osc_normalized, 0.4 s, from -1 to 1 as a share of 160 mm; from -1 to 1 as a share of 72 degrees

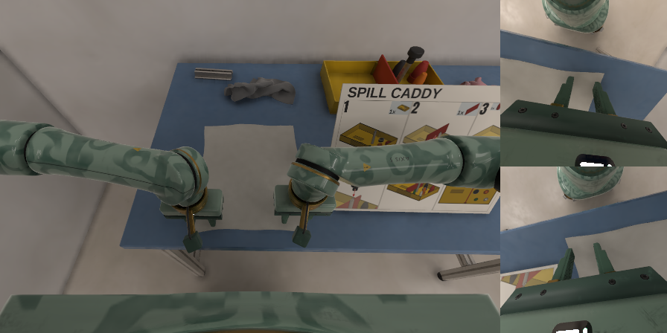R 309 -104 36, -1 0 -100, 1 100 0, 37. L 303 109 34, 0 0 -100, 2 100 0, 37. Base. Head 0 57. Camera 125 0 542, 54 0 -84, 0 -100 0

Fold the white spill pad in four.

[-0.007, 0.007, -0.020, 0.000, 0.000, 0.000, 0.32, 0.007, 0.005, -0.025, 0.000, 0.000, 0.000, 0.33, 0.000, 0.000, 0.000, 0.000, 0.000]
